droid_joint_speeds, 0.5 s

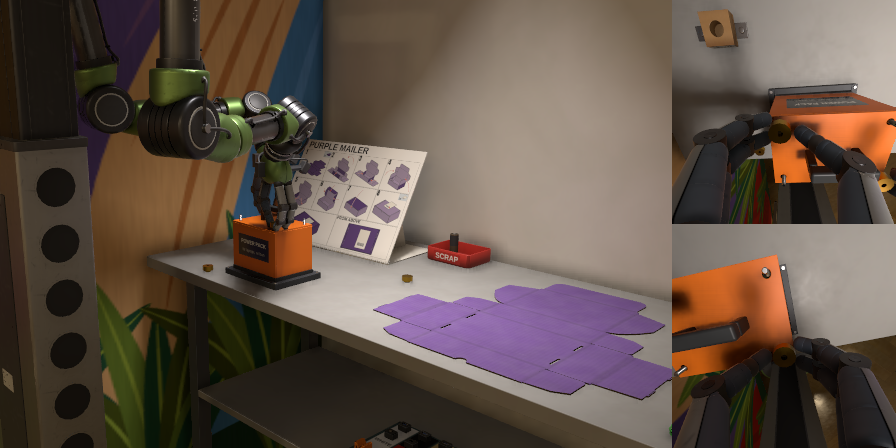R joints -17 -12 106 36 -79 111, 382 -63 945, 0 -1 -100, -11 -99 1, 24, tips 0 -22 145, 12 19 146, -12 20 146. L joints -13 3 91 39 -90 96, 465 60 944, 0 1 -100, -15 -99 -1, 24, tips 0 20 144, 12 -22 146, -12 -20 146. Torso joints 813. Base. Camera -584 -1236 1285, 68 70 -22, 72 -70 1

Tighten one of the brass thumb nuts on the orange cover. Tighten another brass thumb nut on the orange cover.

[-0.05, 0.25, -0.25, -0.08, -0.89, -1.11, 0.86, 0.000, 0.013, -0.001, 0.000, -0.013, 0.000, 0.000, -0.016, 0.000, -0.17, -0.20, 0.21, -0.66, 0.81, 1.51, 0.82, 0.000, -0.003, 0.004, 0.000, 0.007, 0.000, 0.000, -0.004, 0.003, 0.000, 0.000, 0.000, 0.000]
